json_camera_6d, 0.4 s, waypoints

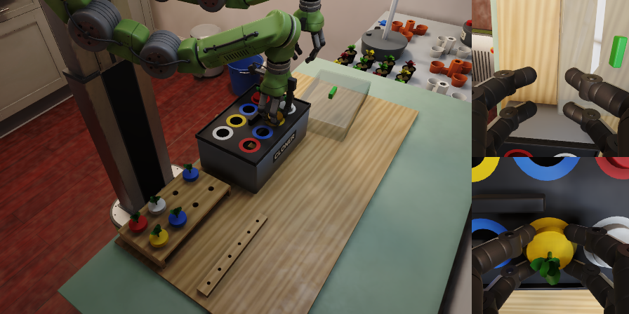R 112 -119 1002, 3 71 71, 58 -59 56, 24, tips 19 -20 146, 18 20 146, -18 19 146, -18 -20 146. L 218 -327 1129, 3 70 71, 86 34 -38, 25, tips 19 20 146, 18 -20 146, -18 -21 146, -18 21 146. Base. Camera 774, -3 -71 -71
{"right": {"position": [0.112, -0.119, 1.002], "rotation": [-0.816, -0.389, 0.427, 0.577, -0.590, 0.565], "gripper": 0.024, "thumb": [0.019, -0.020, 0.146], "index": [0.018, 0.020, 0.146], "middle": [-0.018, 0.019, 0.146], "ring": [-0.018, -0.020, 0.146]}, "left": {"position": [0.218, -0.327, 1.129], "rotation": [0.508, -0.622, 0.596, 0.861, 0.342, -0.377], "gripper": 0.025, "thumb": [0.019, 0.020, 0.146], "index": [0.018, -0.020, 0.146], "middle": [-0.018, -0.021, 0.146], "ring": [-0.018, 0.021, 0.146]}, "base": [0.000, 0.000, 0.000]}

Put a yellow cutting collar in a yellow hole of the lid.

{"right": {"position": [0.112, -0.117, 1.002], "rotation": [-0.816, -0.388, 0.428, 0.577, -0.591, 0.564], "gripper": 0.009, "thumb": [0.019, -0.013, 0.143], "index": [0.018, 0.009, 0.142], "middle": [-0.018, 0.009, 0.142], "ring": [-0.018, -0.008, 0.142]}, "left": {"position": [0.218, -0.327, 1.129], "rotation": [0.508, -0.622, 0.596, 0.861, 0.342, -0.377], "gripper": 0.025, "thumb": [0.019, 0.020, 0.146], "index": [0.018, -0.021, 0.146], "middle": [-0.018, -0.021, 0.146], "ring": [-0.018, 0.021, 0.146]}, "base": [0.000, 0.000, 0.000]}
